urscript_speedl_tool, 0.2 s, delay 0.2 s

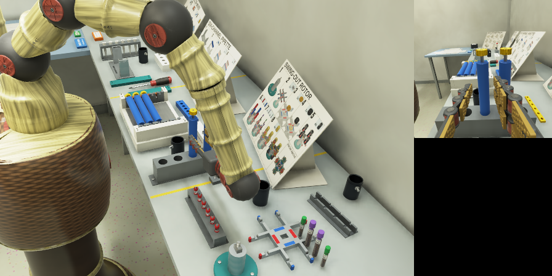R 0 702 965, -38 17 91, 92 1 39, 41. Base. Camera 886, 2 59 81, 100 -3 0

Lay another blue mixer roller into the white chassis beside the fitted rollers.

speedl(in_tool([-0.004, -0.002, 0.003, 0.00, 0.02, 0.01]), a=5)
rq_move(176)
set_base([0.000, 0.000, 0.00])
